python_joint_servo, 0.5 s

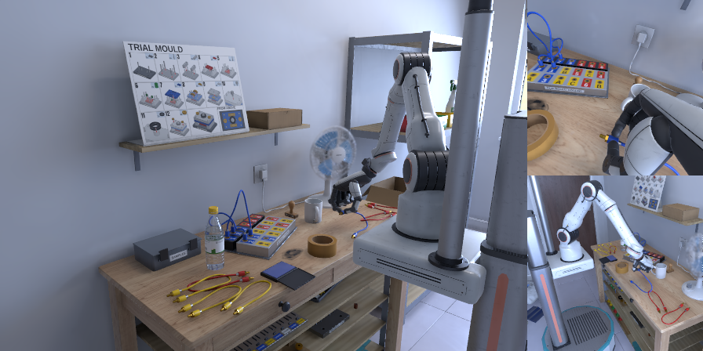R joints 50 33 115 -107 -50 102, 472 -246 86, -11 38 -92, 99 1 -11, 1, tips 25 47 155, 27 76 157, 9 63 90, -14 61 80, -31 59 72. Torso joints 555. Base. Camera -311 1085 641, 65 -71 -25, -74 -67 0
arm.servo_j([0.871, 0.570, 2.013, -1.871, -0.876, 1.783])
arm.gripper.move(0.001)
arm.move_thumb(0.025, 0.047, 0.155)
arm.move_index(0.027, 0.076, 0.157)
arm.move_middle(0.009, 0.063, 0.090)
arm.move_ring(-0.014, 0.061, 0.080)
arm.move_little(-0.031, 0.059, 0.072)
torso.move(0.555)
base.move(0.000, 0.000, 0.000)

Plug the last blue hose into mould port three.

arm.servo_j([0.862, 0.414, 1.995, -2.019, -1.014, 2.050])
arm.gripper.move(0.000)
arm.move_thumb(0.029, 0.080, 0.136)
arm.move_index(0.033, 0.047, 0.135)
arm.move_middle(0.010, 0.064, 0.089)
arm.move_ring(-0.014, 0.061, 0.079)
arm.move_little(-0.031, 0.059, 0.073)
